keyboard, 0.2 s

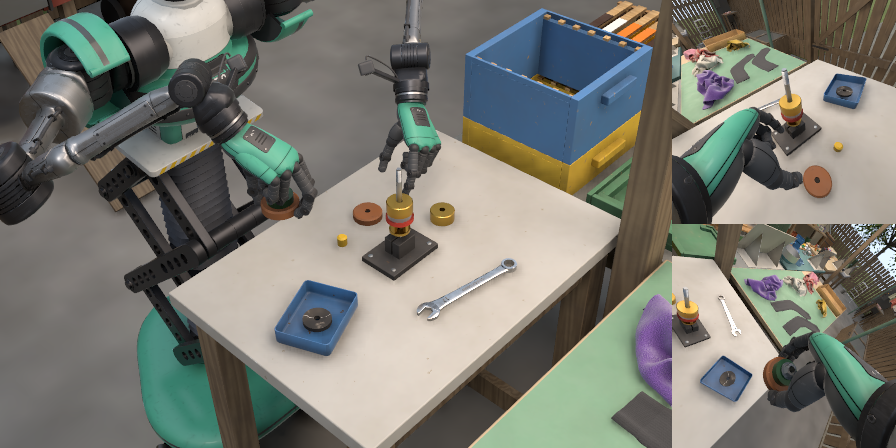R -128 825 1039, 0 100 1, 94 0 -34, 50, tips 15 13 125, 24 78 125, 6 78 126, -10 43 56, -22 42 51. L 51 1015 1336, -38 90 -20, -46 1 89, 47, tips 15 -4 124, 15 -89 125, 7 -44 74, -10 -40 66, -21 -39 60. Base. Camera 1941, -4 64 77, 100 6 0

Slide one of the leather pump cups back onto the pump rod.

R> x15 L> a29 f24 w14 e4
